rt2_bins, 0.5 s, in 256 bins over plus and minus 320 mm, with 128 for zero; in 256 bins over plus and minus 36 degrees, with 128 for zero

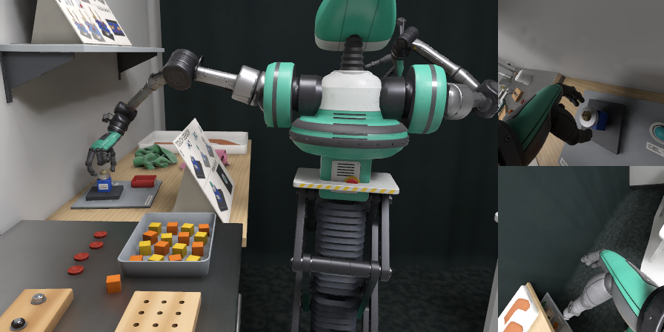R 496 -125 433, 50 72 -48, 60 -69 -41, 96, tips 15 -12 123, 21 106 124, 4 106 125, -13 107 122, -28 104 102. L 29 818 104, -4 -4 -100, 89 -46 -1, 57, tips 13 -11 124, 24 -83 125, 6 -83 125, -10 -40 66, -22 -39 59. Base. Camera -1201 59 507, 94 18 -27, 19 -98 1

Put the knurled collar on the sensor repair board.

0 128 128 128 128 128 128 0 128 128 128 128 128 128 128 128 128 128 128 128 128 128 128 129 128 124 128 128 128 104 128 128 128 128 128 128 128 128 128 128 128 128 128 128 128 128 128 128
